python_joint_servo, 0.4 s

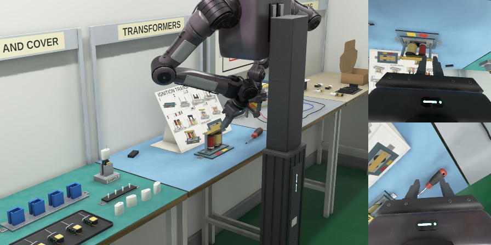R joints -34 76 -21 117 -32 -39 127, 243 -361 110, 13 -9 -99, -54 -84 0, 52. L joints 45 12 -132 116 4 -99 -53, 172 -3 155, 55 0 -84, 1 100 0, 15. Torso joints 946. Base. Camera -913 1665 774, 59 -75 -29, -79 -61 -1
right.servo_j([-0.592, 1.332, -0.373, 2.047, -0.559, -0.685, 2.224])
right.gripper.move(0.052)
left.servo_j([0.786, 0.208, -2.310, 2.018, 0.075, -1.725, -0.930])
left.gripper.move(0.015)
torso.move(0.946)
base.move(0.000, 0.000, 0.000)

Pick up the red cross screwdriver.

right.servo_j([-0.602, 1.228, -0.273, 1.952, -0.752, -0.633, 2.699])
left.servo_j([0.773, 0.192, -2.310, 2.011, 0.052, -1.757, -0.885])
